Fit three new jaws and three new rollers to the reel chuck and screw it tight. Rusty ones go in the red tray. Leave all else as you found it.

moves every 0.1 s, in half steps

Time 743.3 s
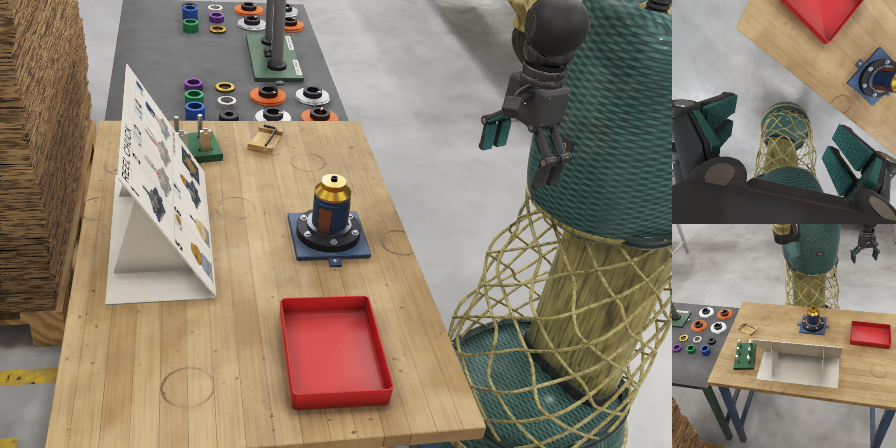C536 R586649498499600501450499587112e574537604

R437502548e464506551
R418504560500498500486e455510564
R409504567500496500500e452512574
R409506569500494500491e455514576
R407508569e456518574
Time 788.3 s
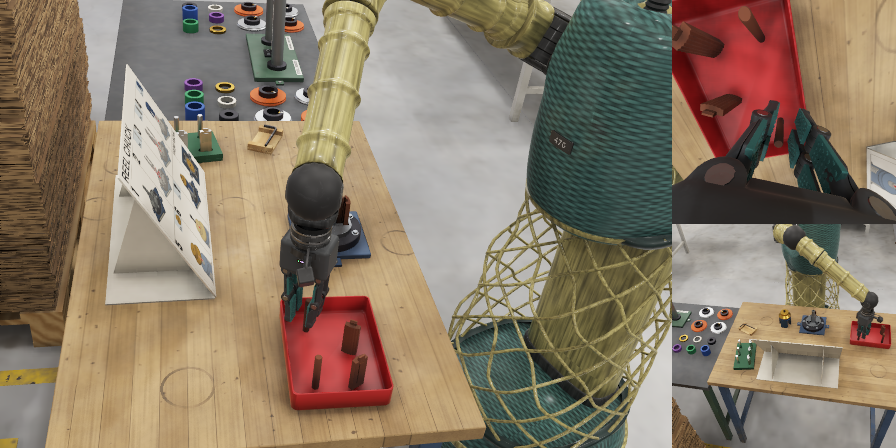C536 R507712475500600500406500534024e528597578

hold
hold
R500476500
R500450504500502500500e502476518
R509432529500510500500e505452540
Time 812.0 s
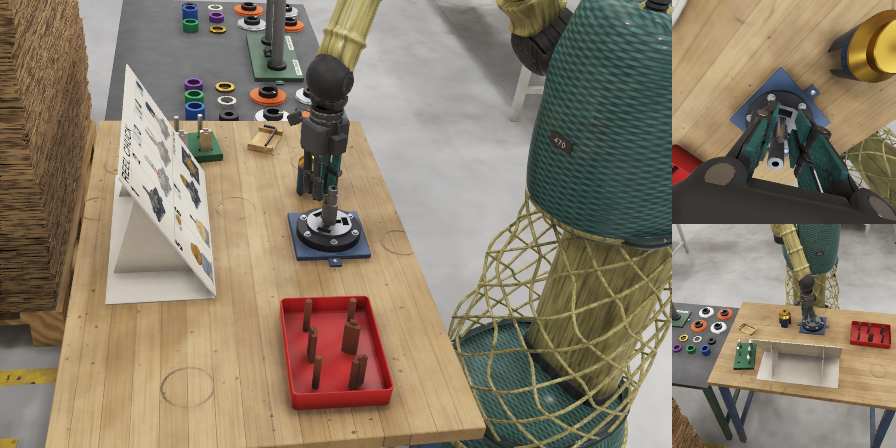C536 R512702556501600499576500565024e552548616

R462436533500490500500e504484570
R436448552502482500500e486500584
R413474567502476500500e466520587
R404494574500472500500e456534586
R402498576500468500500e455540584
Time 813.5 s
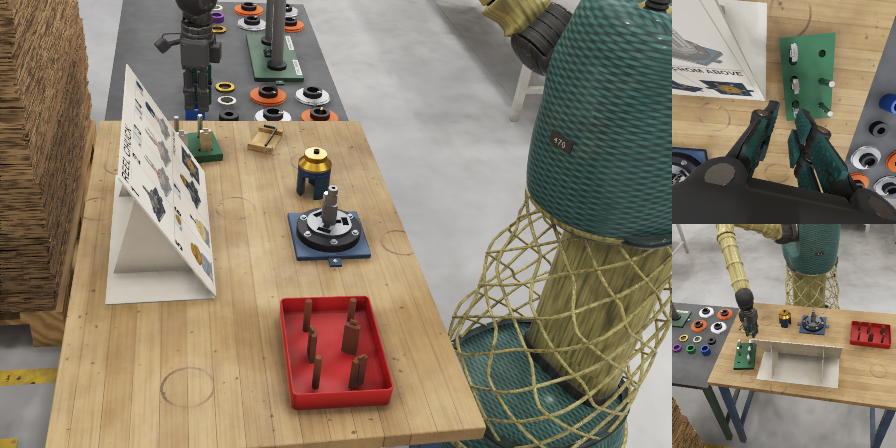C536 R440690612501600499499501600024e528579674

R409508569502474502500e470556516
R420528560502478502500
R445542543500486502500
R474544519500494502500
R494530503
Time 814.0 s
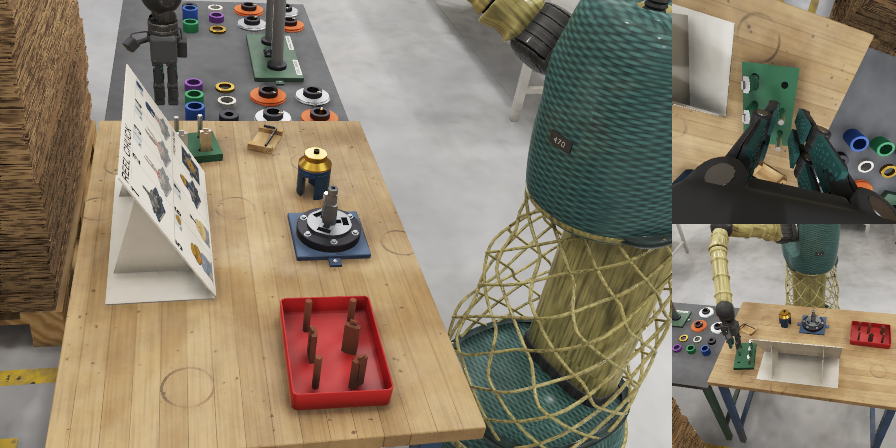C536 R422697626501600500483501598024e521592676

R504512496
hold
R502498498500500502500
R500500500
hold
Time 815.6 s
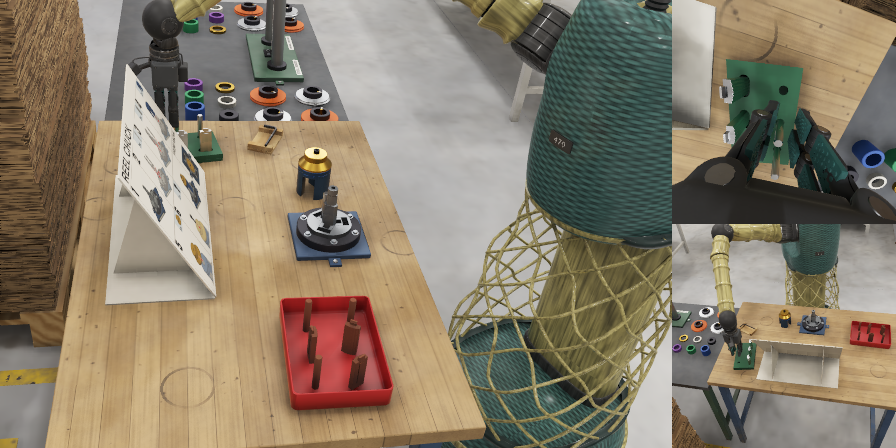C536 R422711626500600500483500598024e518598674

hold
hold
R500496498500500500476
R500498498
hold
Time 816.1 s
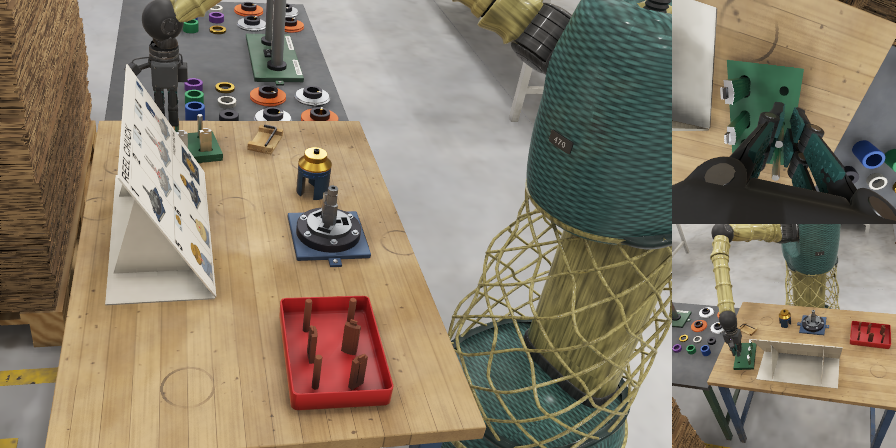C536 R422711626500600500483500598011e518598674

hold
hold
hold
R502484500
R502464500
R504438498500498500500
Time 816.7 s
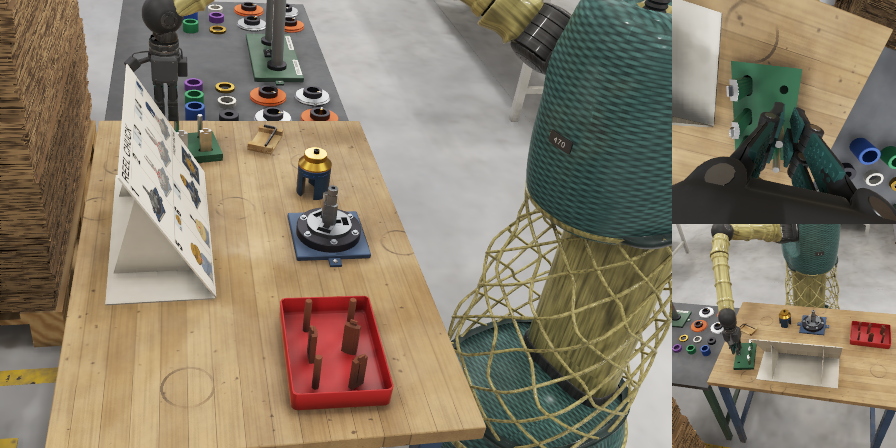C536 R422706626500600500482500598011e519596675

R509422491500496500500
R529416472500490500500e525458509
R551422452502484500500e529452509
R568444432502480500500e526454501
R581466420500476498500
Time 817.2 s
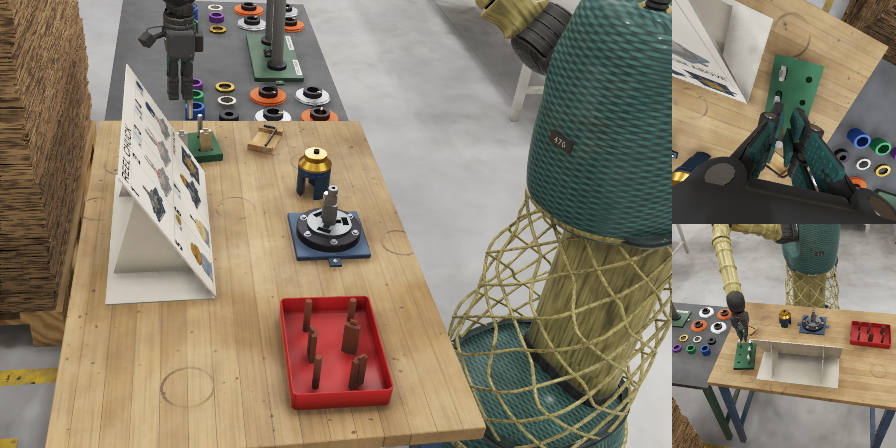C536 R434688614499600500469500595011e526584677

R585480416500474498500
R585480418500474498500e519466488
R585480418500472498500e515472488
R585480416500468498500e514472484
R585480416500468498500e512474479
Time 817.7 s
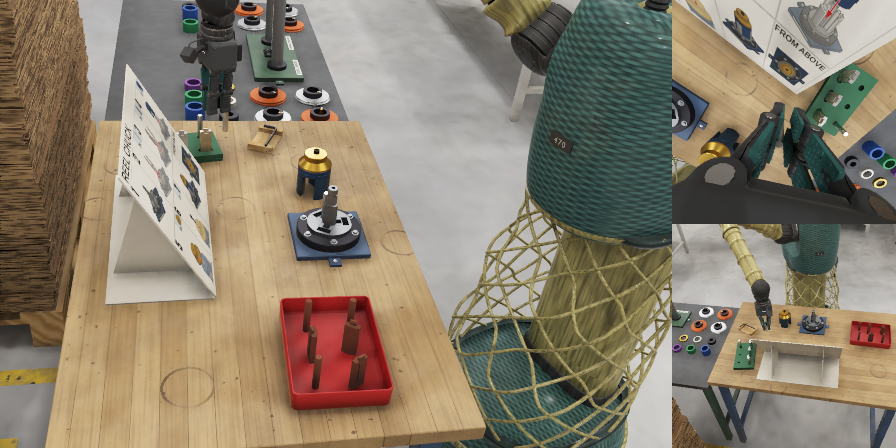C536 R457682592500600500445499583011e531575673

R587480415500468498500e511476477
R587480415498468500500e509476473
R585482418498468500500e509478471
R585480416500468498500e506480465
R585480416500470498500e505482461
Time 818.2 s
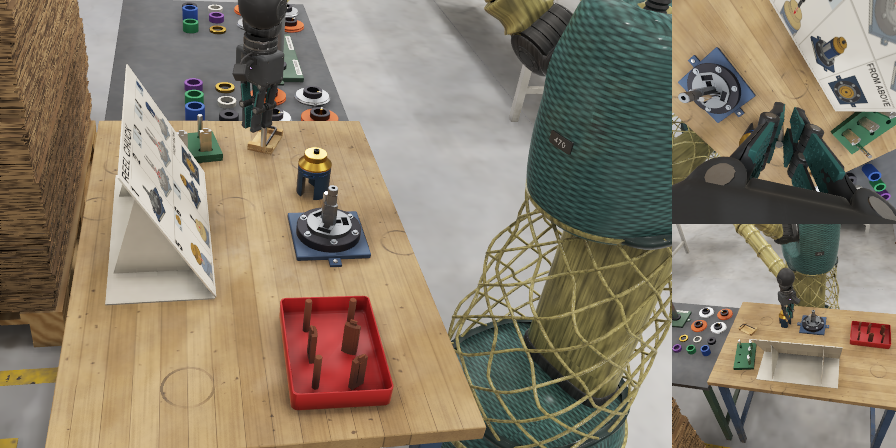C536 R480677570500600500423499563011e534568664

R585482418500470498500e505480459
R585482418500472498500e505480455
R585480418500474498500e506480451
R585482418500476498500e508482449
R583490418498478500500e508484445
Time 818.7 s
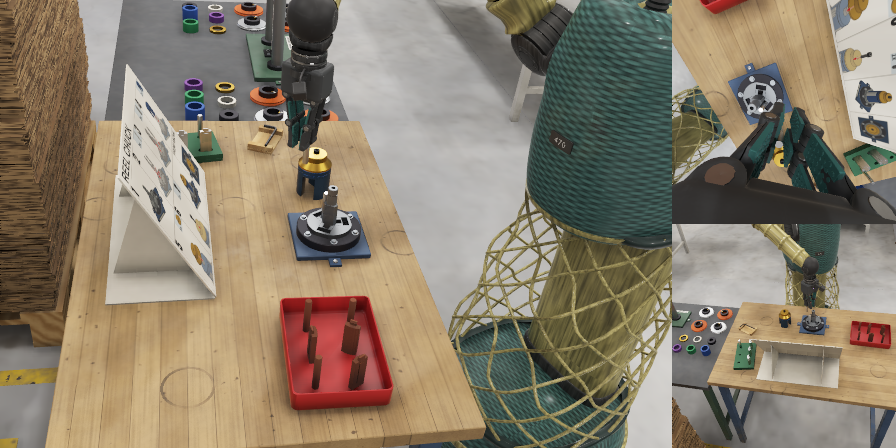C536 R501673550500600501410500544011e536562651

R579506422498480500500e503490439
R556548445500486498500e489508443
R529588470500492498500e476526448
R509606491e469536457
R502600498e471534463
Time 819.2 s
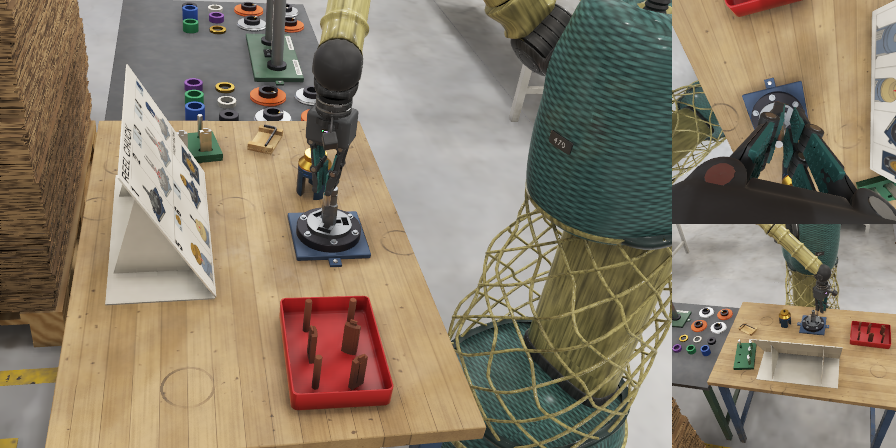C536 R514688537500600501406500534011e533564635

R500574500e479528472
R500548500e486518484
R500522500
R500506500
hold
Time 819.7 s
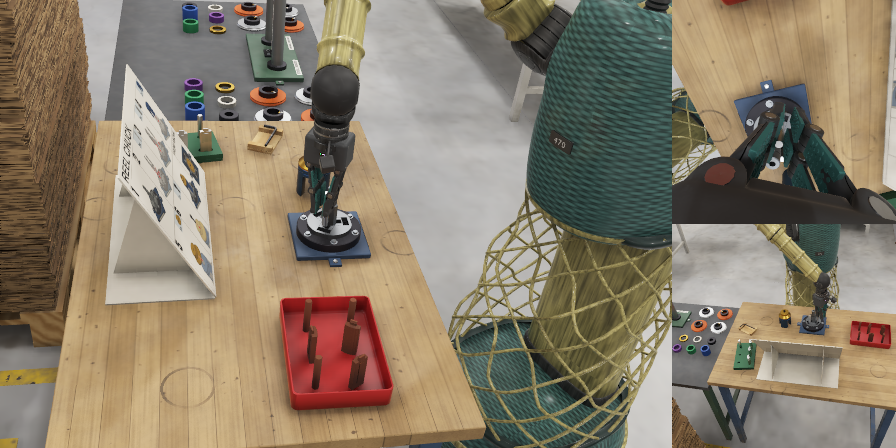C536 R514700537500600500406500534011e529569631

hold
hold
R500500502
hold
R500500502
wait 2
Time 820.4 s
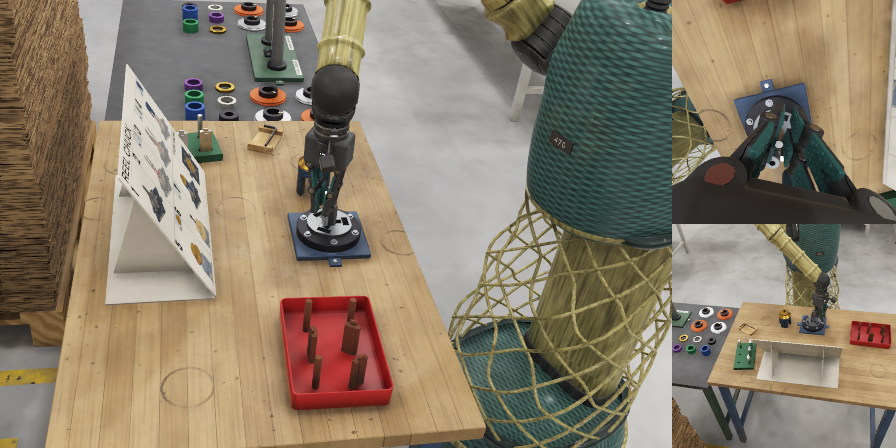C536 R513700538500600500406500534011e529569631

R500500500
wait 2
R505500505
R505502509504500500500
R505504509506500497500
R505506507506500497500
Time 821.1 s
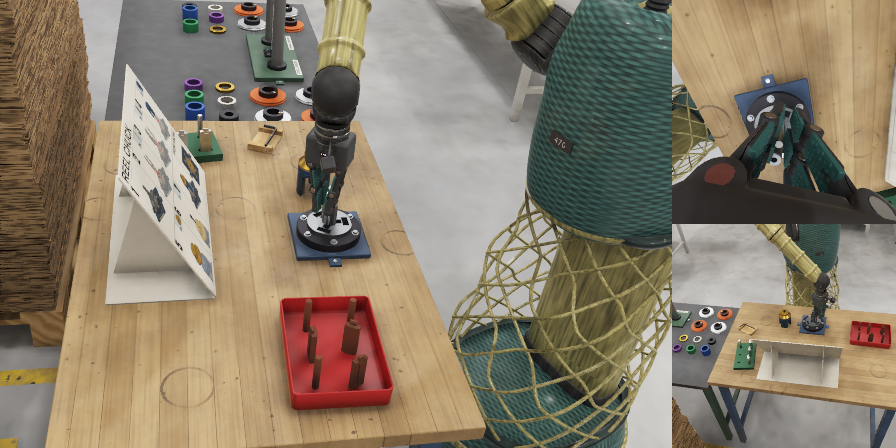C536 R514701539501600503406500534011e529569631

R503508506
R502508504
R502510502
R500514502
R500514502498500500500
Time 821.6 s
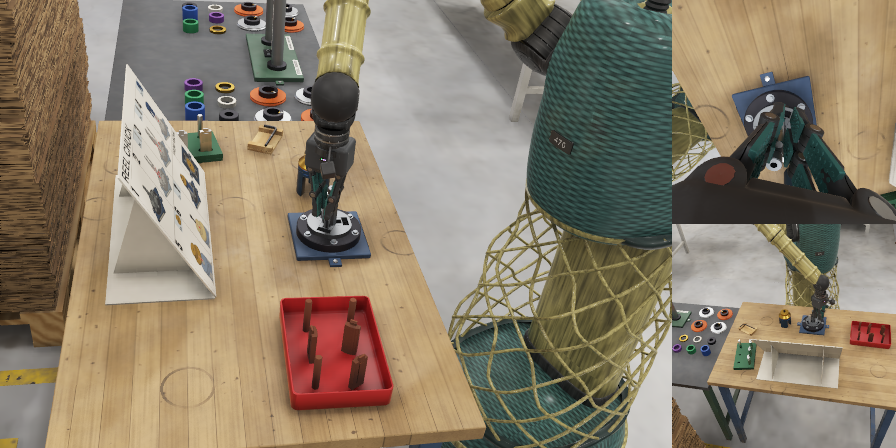C536 R514704540501600503406500534011e529570630

R502512502496500502500
R502506500
hold
hold
hold
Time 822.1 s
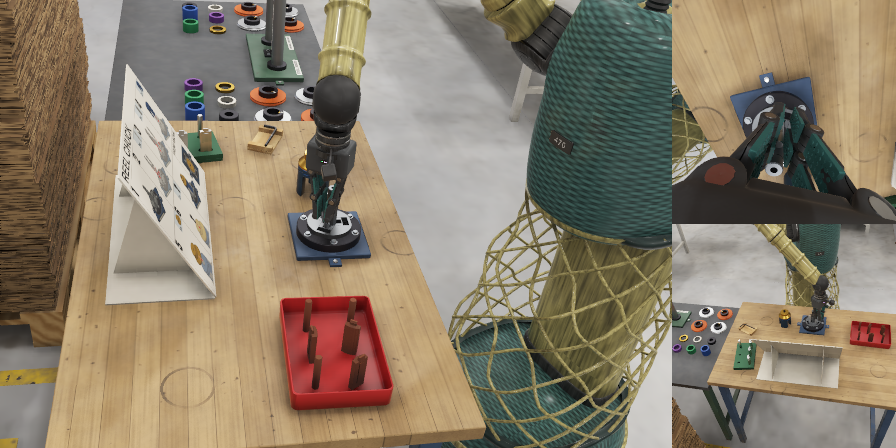C536 R515705540500600502406500534011e529570629

R500502500498500500513
hold
hold
hold
R500486500
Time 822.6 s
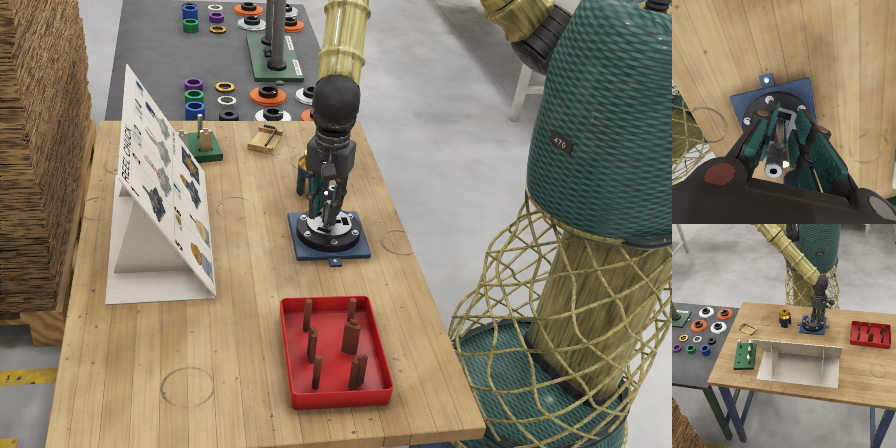C536 R515705540500600501406500534024e528570630

R500464500
R500434502e514480533
R498406502500498500500e522472548
R483410524500488500500e518480564
R456438557500474500500e502502588
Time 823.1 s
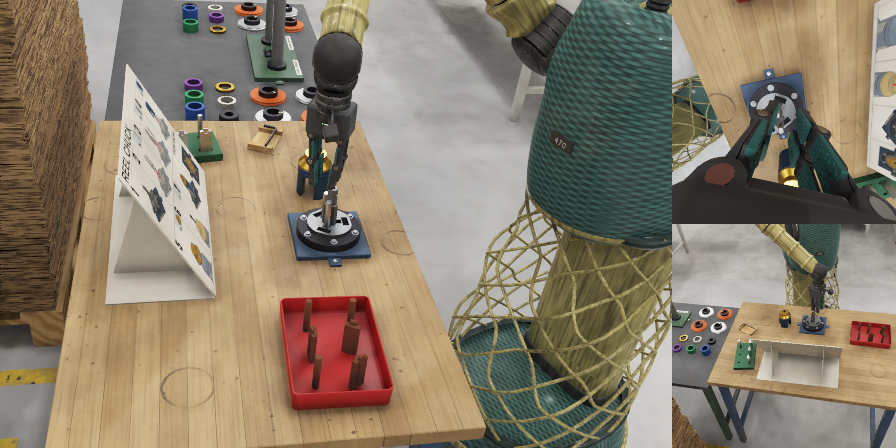C536 R512686544500600501404500528024e533564641

R435472584500462500500e488526602
R427496595502456500500e482542605
R427506597502450500500e484550603
R429508595500444500500e488554600
R427508597500440500500e491556598
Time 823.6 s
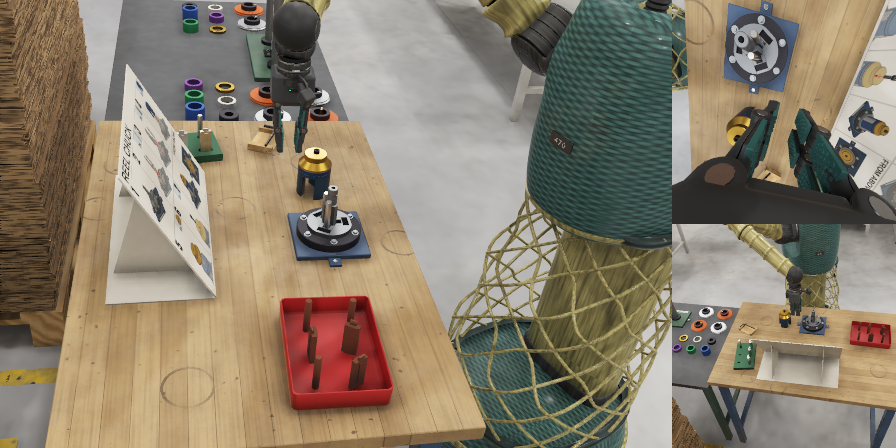C536 R492685569500600500402500481024e529575669

R425510599502438502500e495556591
R427510597502436502500e498558585
R429508597500434502500e504558582
R429508595500434502500e507554576
R427508595502436502500e508552566
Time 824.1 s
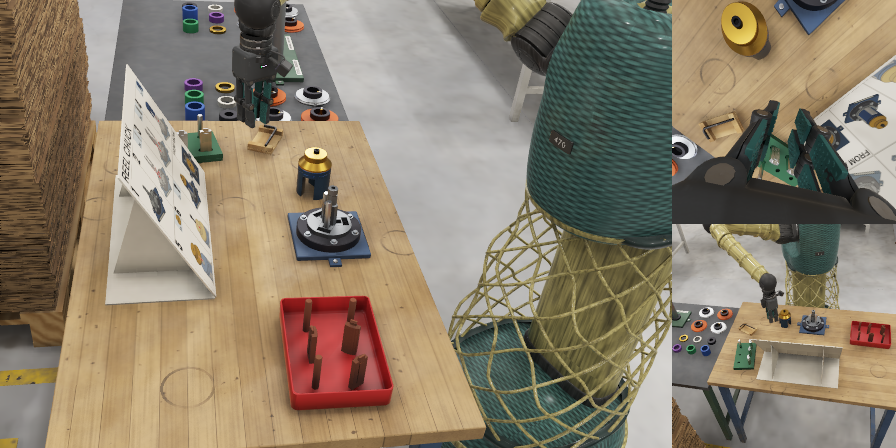C536 R472687596500600500430500428024e529591694

R427508595502438502500e507550558
R427508595502440500500e508548553
R429506597500444500500
R429508597500448502500
R432518589502454502500
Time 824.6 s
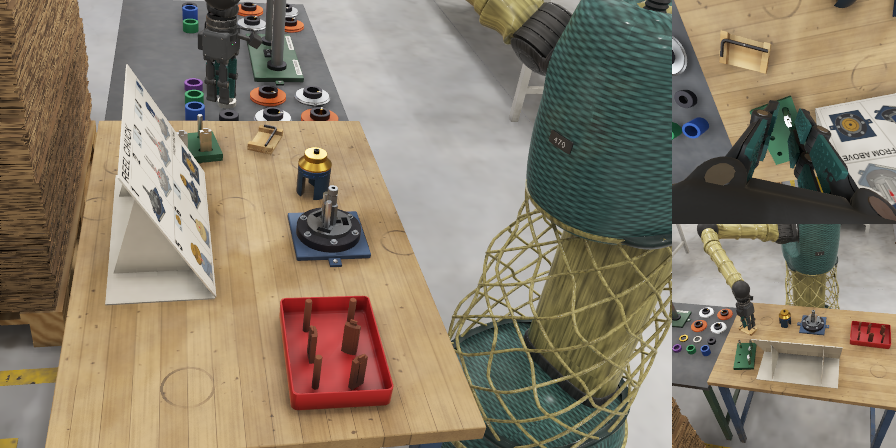C536 R452689622500600499476499403024e532604708

R442538575502464502500e498536518
R460548551502476502500e495534513
R481546526502488502500
R497532506
hold
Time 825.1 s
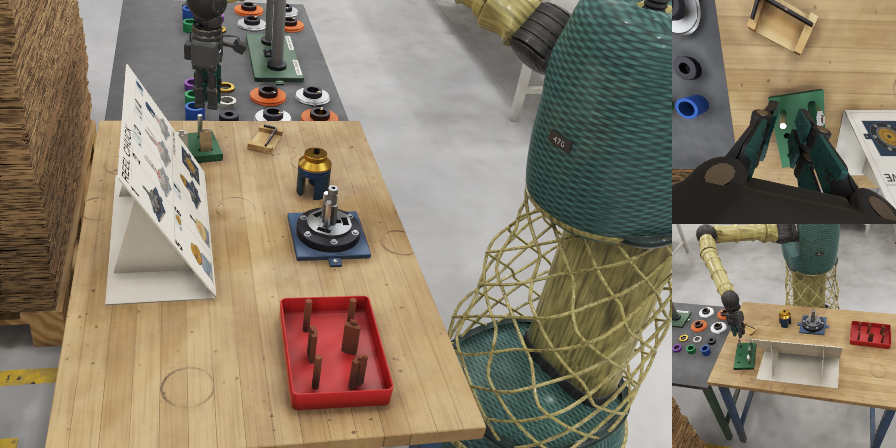C536 R445700632500600500492500400024e531611710

hold
hold
R502500498
hold
hold
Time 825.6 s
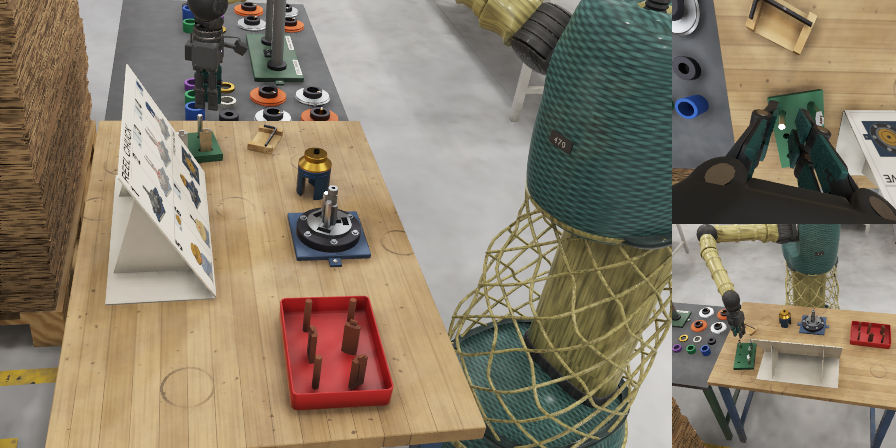C536 R445700632500600500491500400024e531611710

hold
hold
hold
R500498498
R502498496
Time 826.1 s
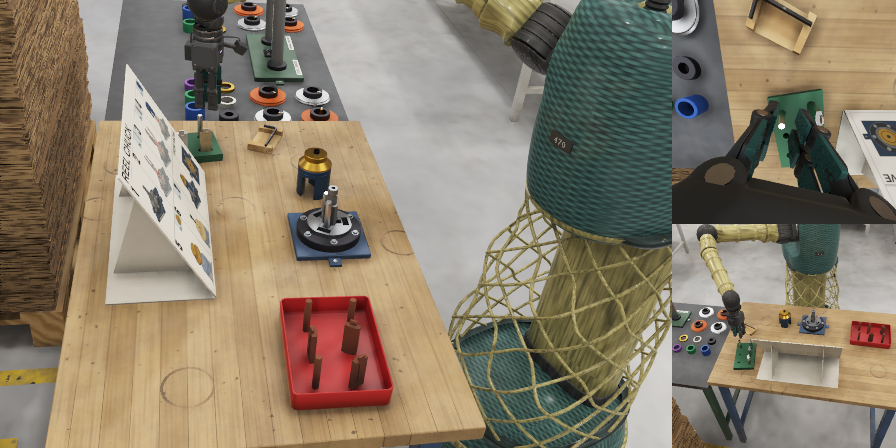C536 R445700632500600500491500400024e531611710

hold
R502496498
hold
hold
R502514498
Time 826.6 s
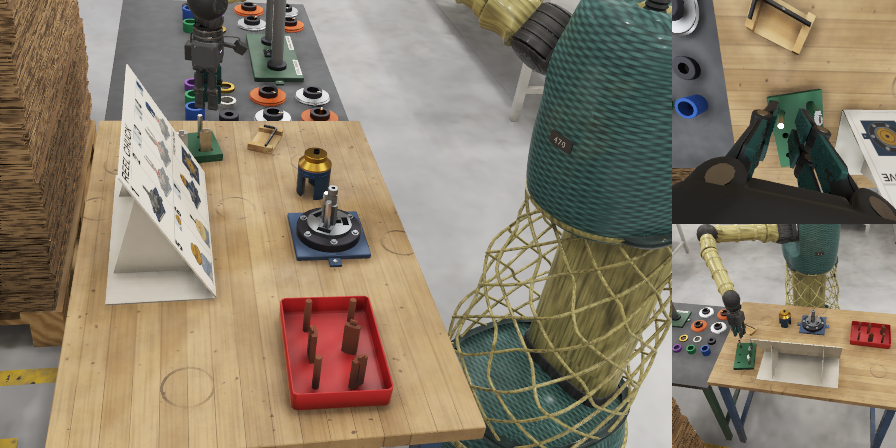C536 R445700631500600500491500400024e531611710

R504530498
R504538498
R502538498
R502532500
R502522500
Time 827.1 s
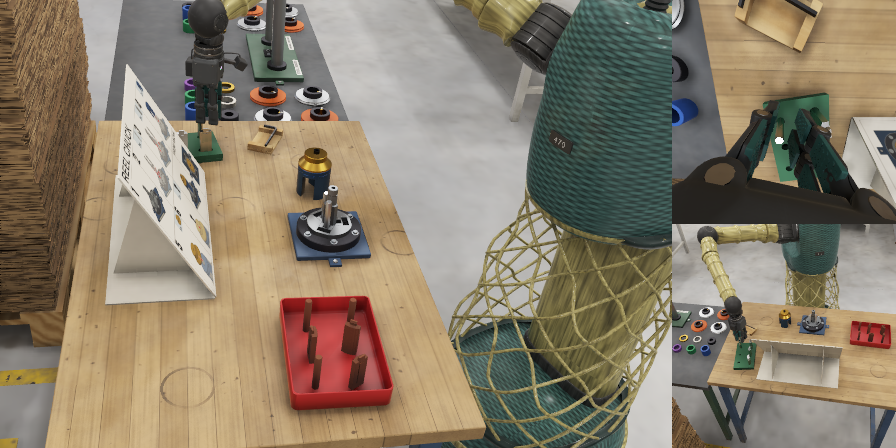C536 R446709631500600500491500400024e529613709

R502510498
hold
hold
R502498500500500500476
hold
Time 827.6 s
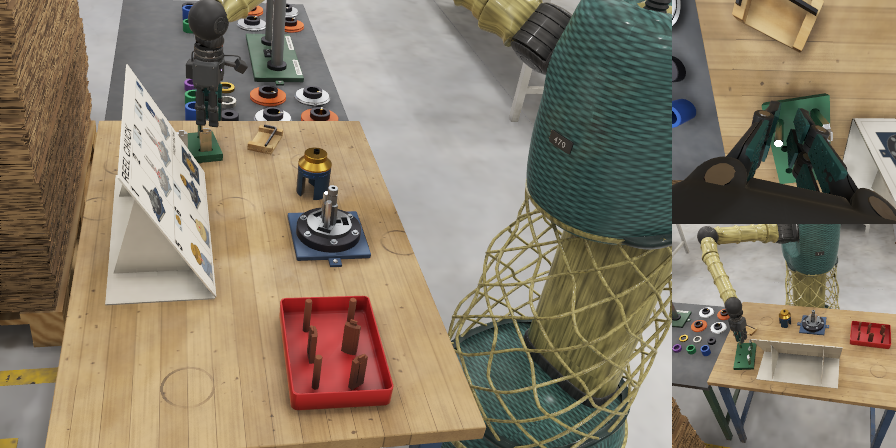C536 R446710631500600500491500400012e529613708

hold
hold
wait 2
R500484500
R500464500e507498509
R504436496500498500500
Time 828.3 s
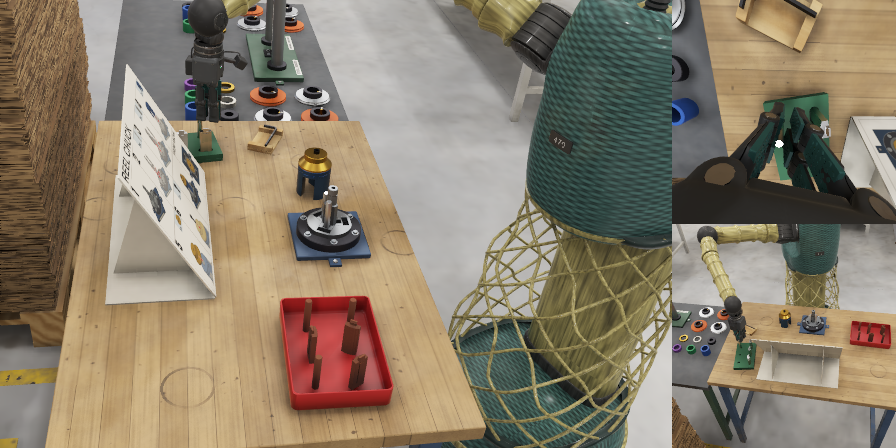C536 R446707631500600500491500400011e529613709

R511418489
R531414470500498500500
R554422447500496500500
R572444429502494500500e507474495
R583466420502492498500
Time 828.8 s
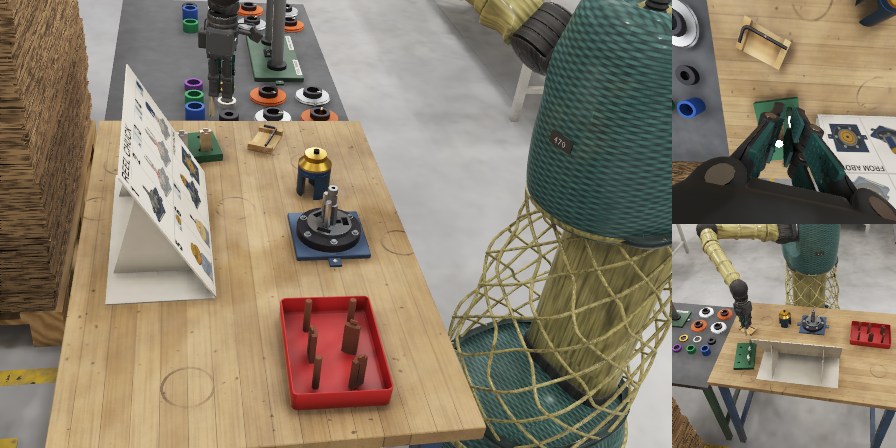C536 R456687621499600500495500400011e533605710

R585478418500492498500
R587476419498492498500
R589476417498492498500e497472476
R589476415500492498500e492472467
R586478413500492498500e491466459
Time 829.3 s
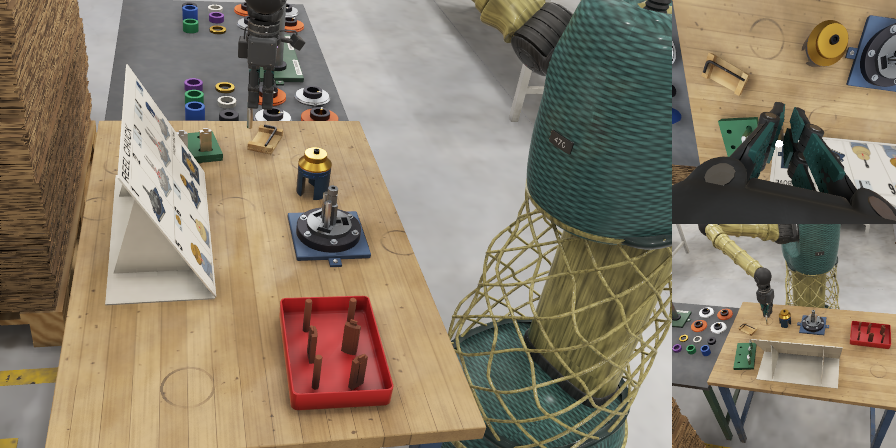C536 R480681599500600500503500400011e532597703

R587480415498492500500e493462457
R589478415498490500500e492462451
R589476415500490498500e491460445
R587478415500492498500e491460439
R587478415500492498500e492458434
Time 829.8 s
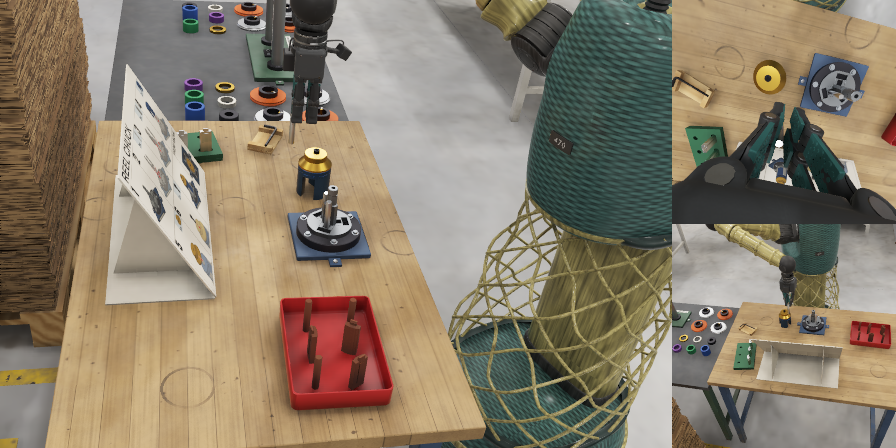C536 R503675577499600501511501401011e530585689

R587478415498492498500e494458430
R589480415498494498500e496460428
R589488417498494498500e497462422
R583506422498494498500e494470418
R556550445e484496429
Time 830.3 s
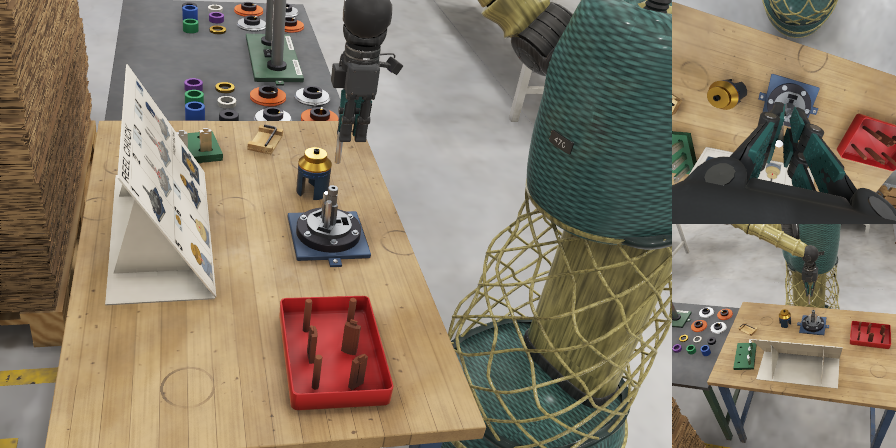C536 R526672555500600500517500401011e529574668

R527594473e471522445
R507610491e467536460
R502604498498500500500e470536465
R502578498e477530473
R502550498
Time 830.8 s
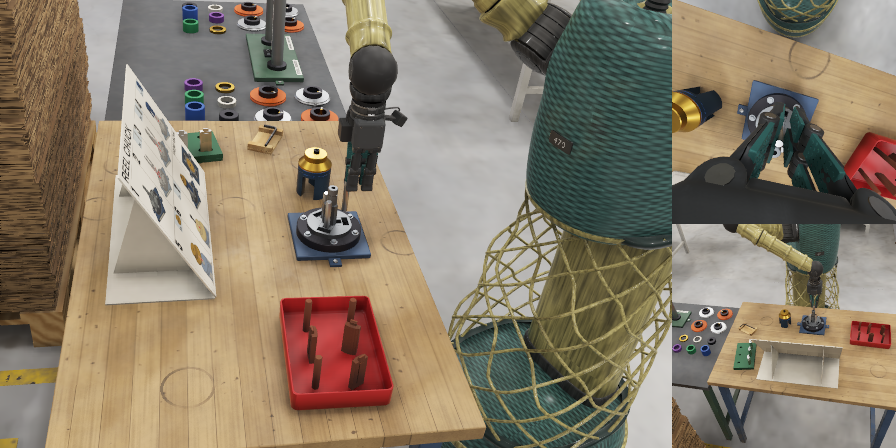C536 R530697551500600500517500402011e522581656

R502524500
R500508502500500500500
hold
hold
hold
hold
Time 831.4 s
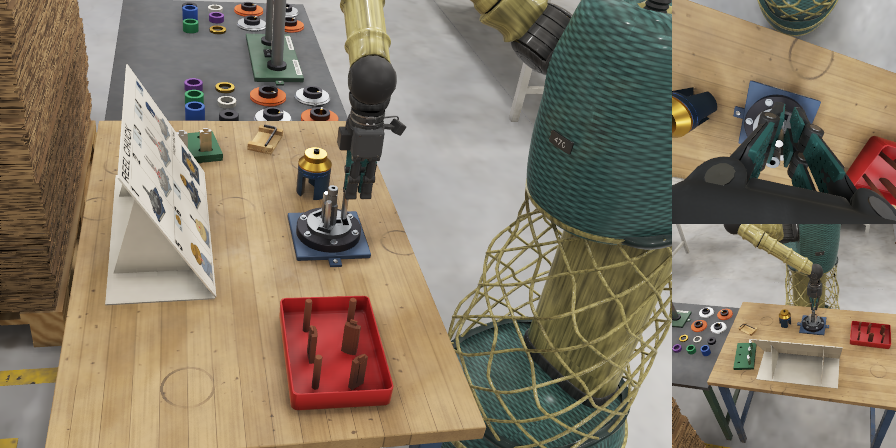C536 R530700551500600500518500402011e521582655

hold
R500500500
hold
R500500500
R500500500
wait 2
R498500498500500502500
R494500499498500504500
R492502499499500506500
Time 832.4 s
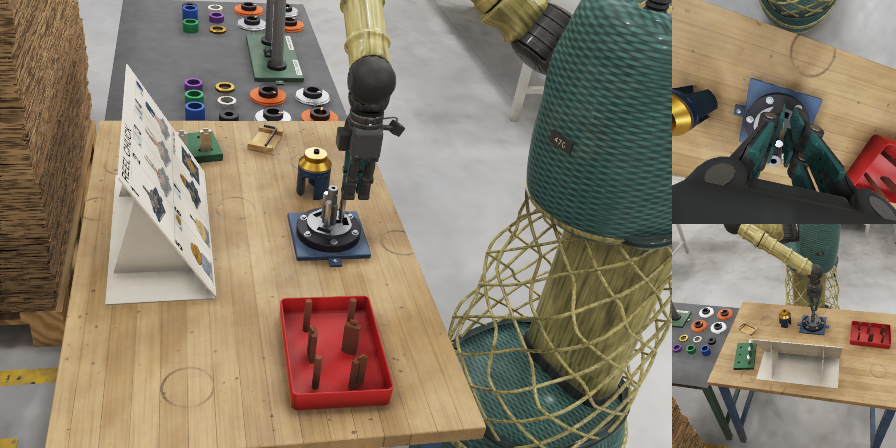C536 R529701551498600499518500402011e521582655

R492504499
R496506498500500504500
R498510498
R500512498
R498512500
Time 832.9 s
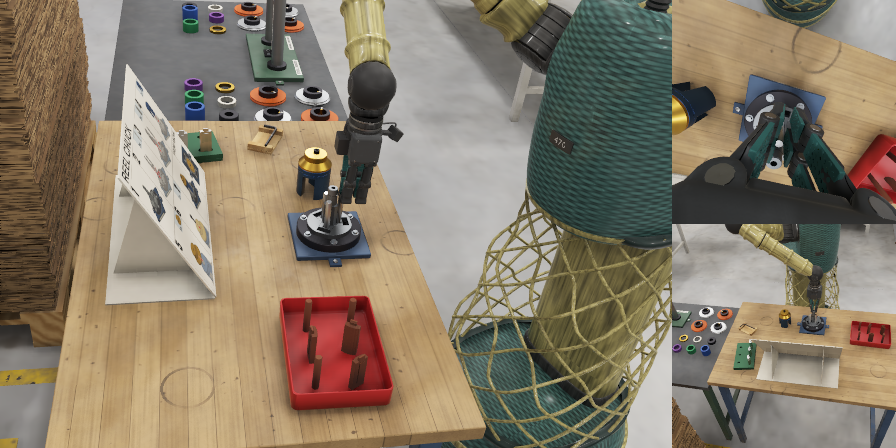C536 R528703551496600500518500402011e521582653

R498514500500500496500
R500514500499500494500
R500508500
hold
hold
R500500500500500500500
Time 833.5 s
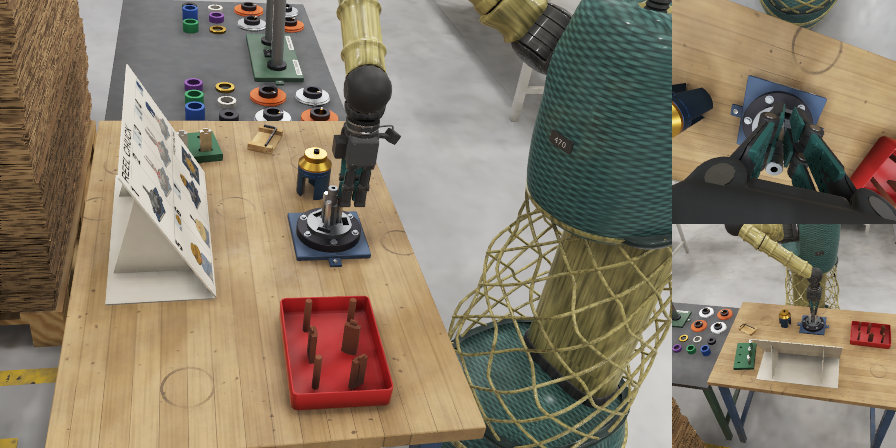C536 R528705551498600499517500402011e520584653

hold
hold
hold
R502500498500500500513
hold
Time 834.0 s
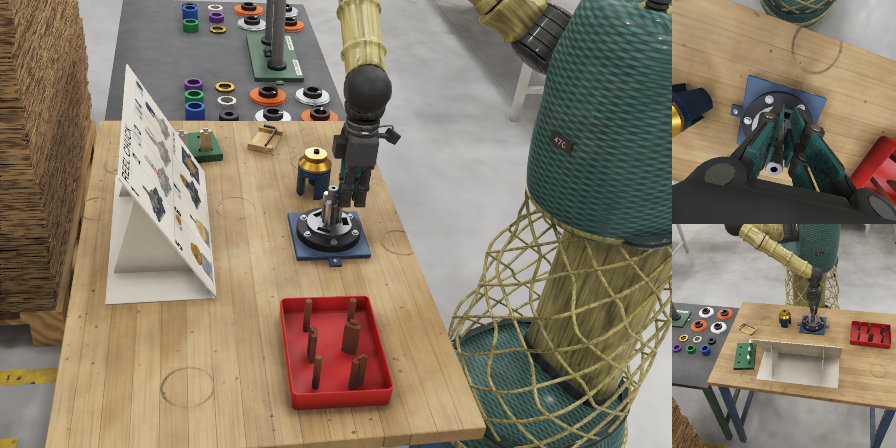C536 R528705551498600499517499402019e520584653

R500500500
hold
R500490500
R502472500502500500500
R500446500
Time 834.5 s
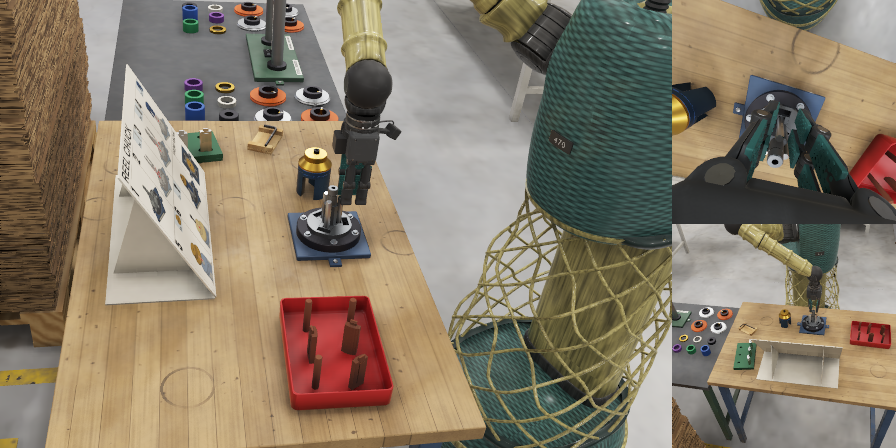C536 R528701551499600500518500402024e521582654

R498416502500506500500e522472534
R484408514500524500500e528470547
R452434540500556498500e531474557
R427466561500586498503e529482561
R419490568502604498500e524486552
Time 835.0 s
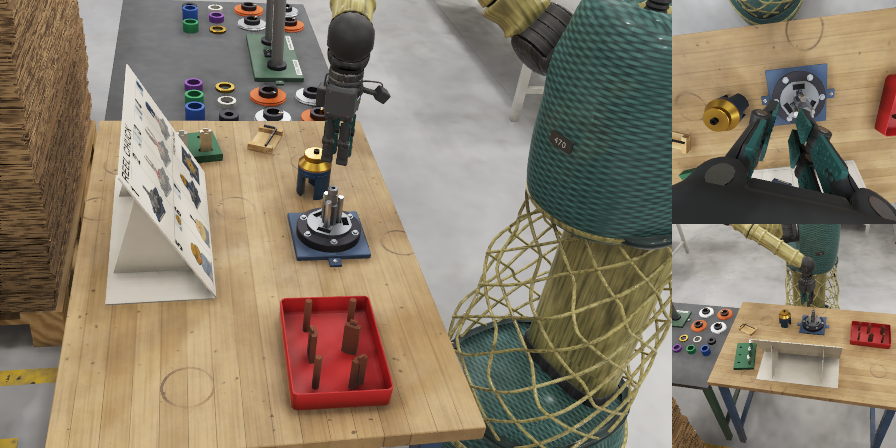C536 R516684561499600499469499405027e528575667

R423504565502610498504e520486536
R427508561502612500500e521482526
R432508556502612502500e522480516
R436508554502612500500e521478508
R438508554502612500503e520474502
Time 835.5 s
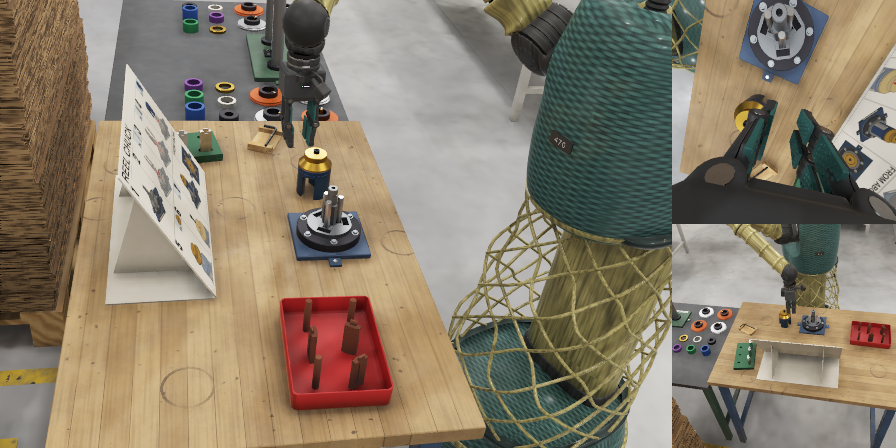C536 R497686577501600500402501481031e534571675

R438506552502612502500e520472496
R439506549502612502500e519472488
R441504547500610500500e518470482
R441504549500610500504e518470478
R440504551502610502500e515472472
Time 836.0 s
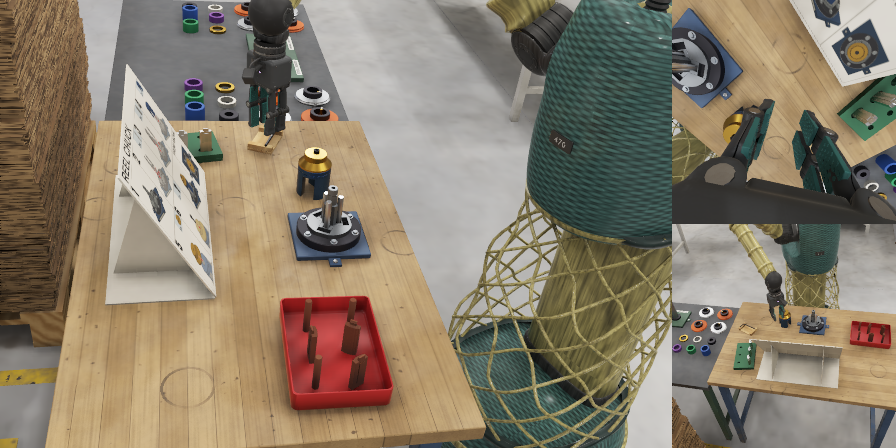C536 R480688591501600500436501577036e539564672

R440506551502610502500e512474464
R439506549500612500500e509476461
R438506552500612500503e505482457
R434506556502610502500e501486456
R430506559502610502500
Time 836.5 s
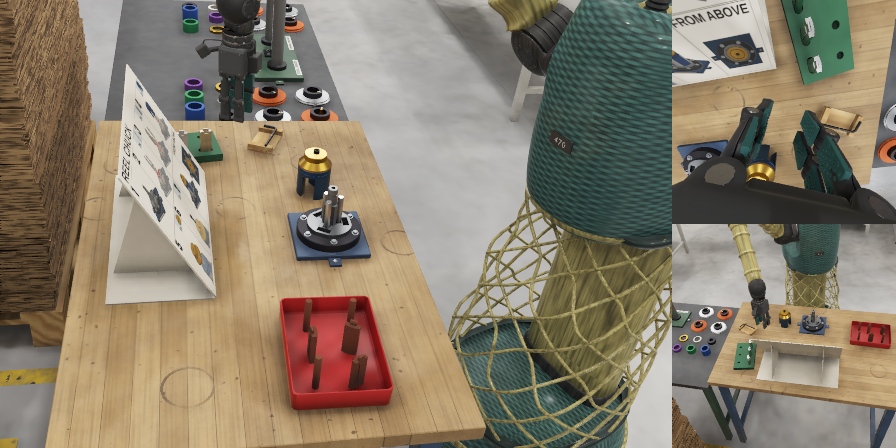C536 R463690606501600500536500593039e540559662

R425508563500610500500
R423516563500604500503e479512456
R428534559502592502500e469526459
R445548547502570502500
R473548523500536502500
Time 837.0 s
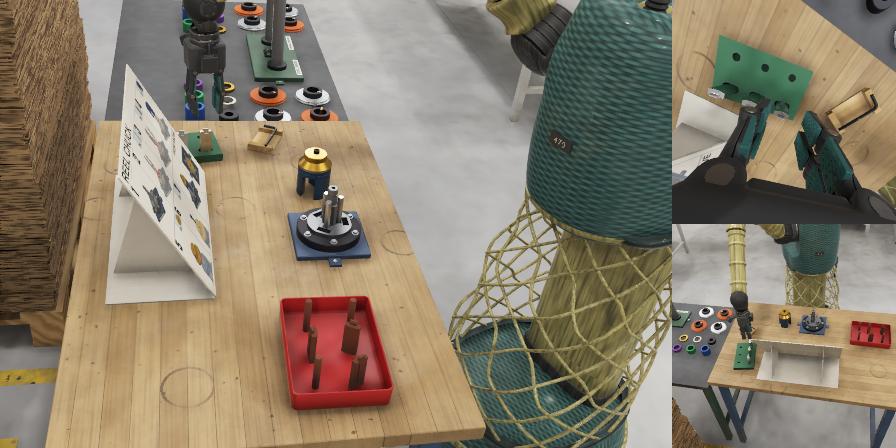C536 R445698621501600500593499537042e534564651

R495536507500512502500
R504516500
hold
hold
hold
hold
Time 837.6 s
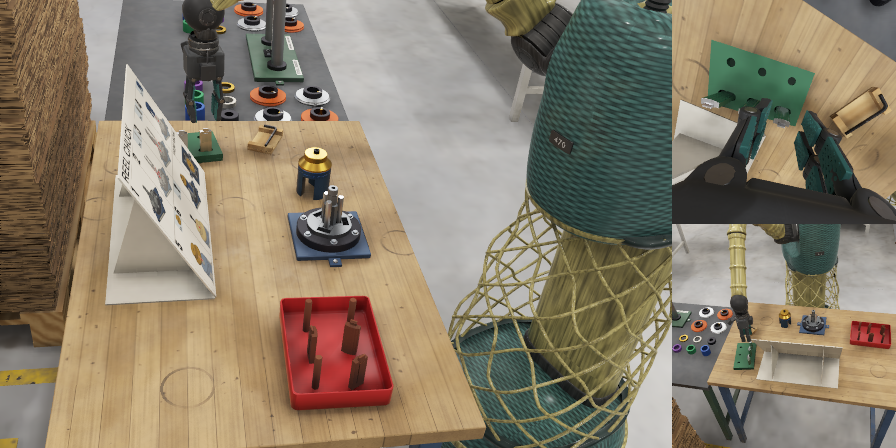C536 R445701621500600500594500535042e532566650

R500518500
R500538502
R500552502
R500554500
R502542500
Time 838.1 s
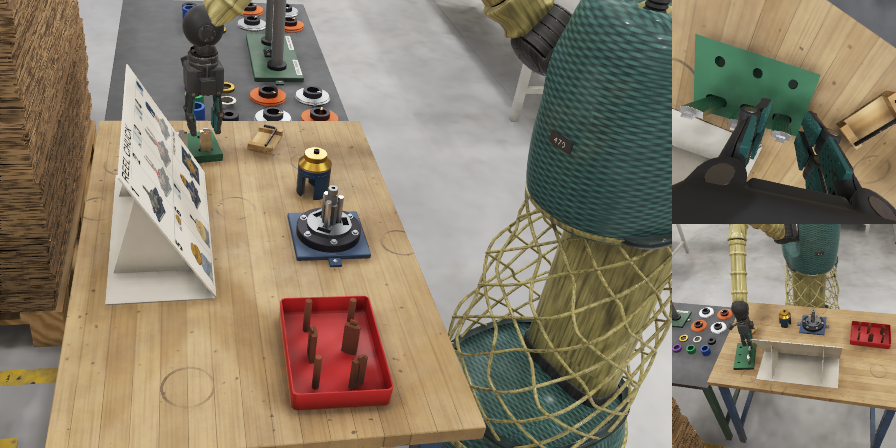C536 R444712621500600500594500535042e527571648

R502528500e488518501
R502512500e493510505
hold
hold
R502500498500500500460
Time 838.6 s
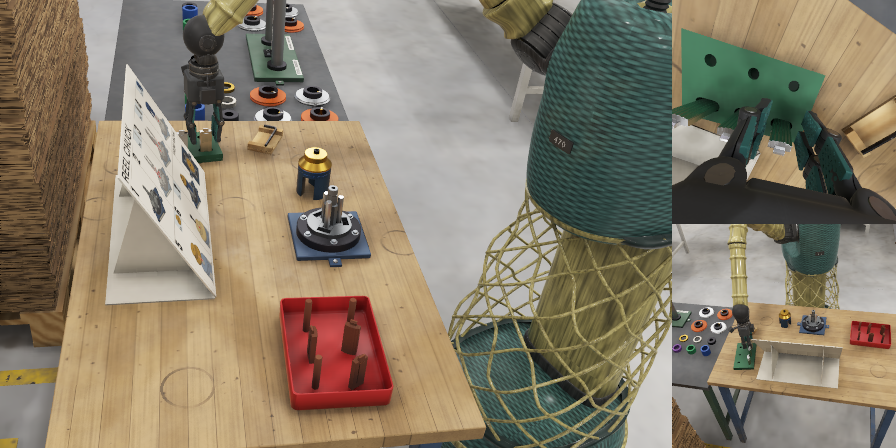C536 R444715621500600500594500535042e526574648

R502498498500500500460
R500498500500500500462
hold
hold
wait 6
R502496498
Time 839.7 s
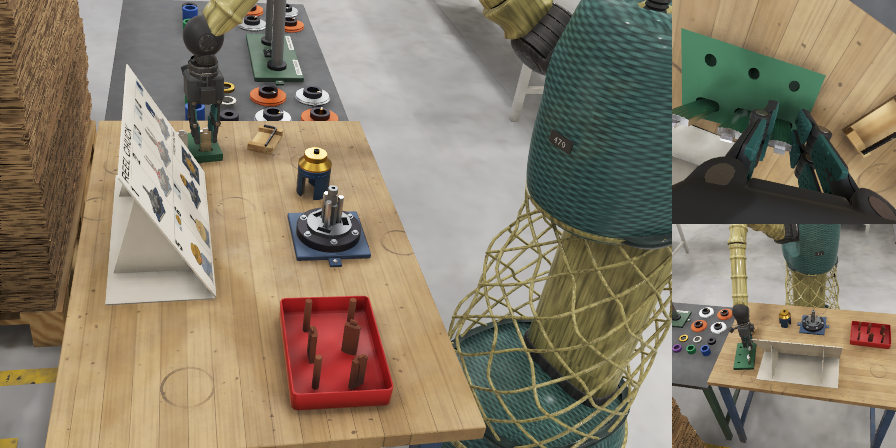C536 R444716621500600500594500535025e526574648

hold
hold
R502498500
R502496500
R502484500
R504468498
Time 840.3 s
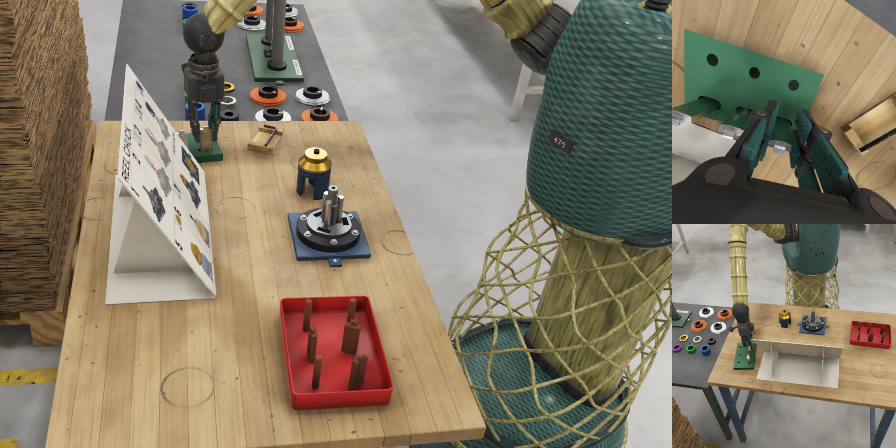C536 R445713621500600500594500535025e526573648

R513450488500498500500
R525442475500496500500
R551452452502492500500e534454484
R572468431502490500500
R581480422500490500500
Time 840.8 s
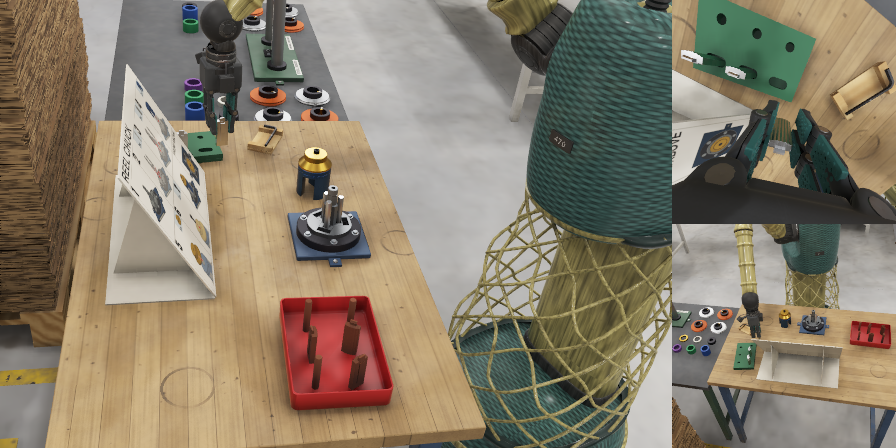C536 R457702609499600500591501541025e535562644

R583486420500488498500
R583488420500486498500e532468464
R583490420500486498500
R583488422498486498500
R583488420498484498500
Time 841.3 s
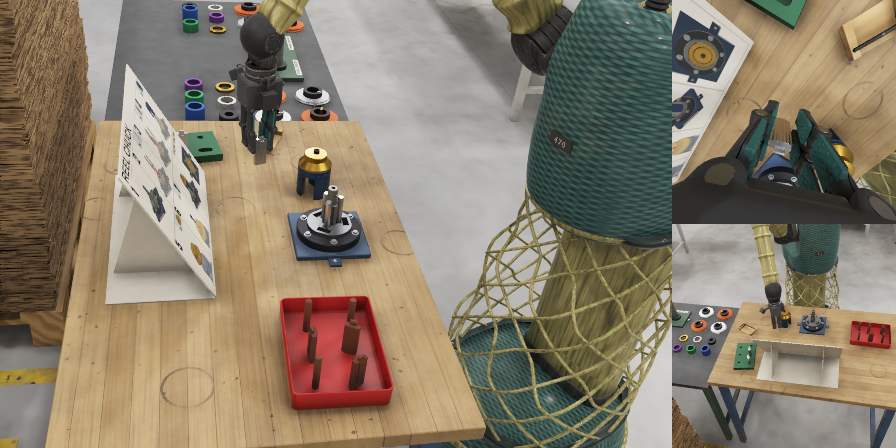C536 R480700588500600500585500552025e545552632

R583488420500484498500e532476460
R581488422500486500500e534478460
R581490422498488500500
R581494422498488498500
R574508429500490498500
